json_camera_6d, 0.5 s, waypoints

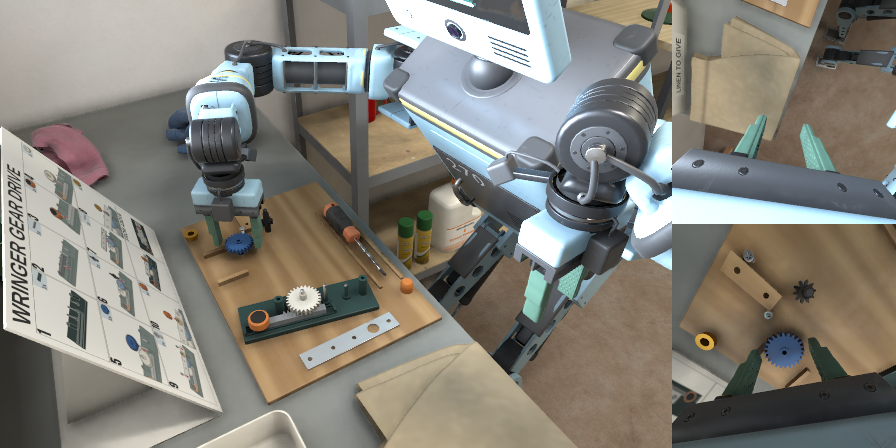R -180 28 960, 5 77 63, 99 4 -13, 66. L 238 80 577, 4 77 64, 83 -38 41, 48. Base. Camera 1466, -4 -77 -64
{"right": {"position": [-0.180, 0.028, 0.960], "rotation": [0.124, -0.634, 0.763, 0.991, 0.044, -0.125], "gripper": 0.066}, "left": {"position": [0.238, 0.080, 0.577], "rotation": [-0.558, -0.512, 0.653, 0.828, -0.384, 0.407], "gripper": 0.048}, "base": [0.000, 0.000, 0.000]}

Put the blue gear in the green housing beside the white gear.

{"right": {"position": [-0.180, 0.028, 0.960], "rotation": [0.124, -0.634, 0.764, 0.991, 0.044, -0.125], "gripper": 0.041}, "left": {"position": [0.239, 0.081, 0.578], "rotation": [-0.558, -0.512, 0.653, 0.828, -0.384, 0.407], "gripper": 0.048}, "base": [0.000, 0.000, 0.000]}
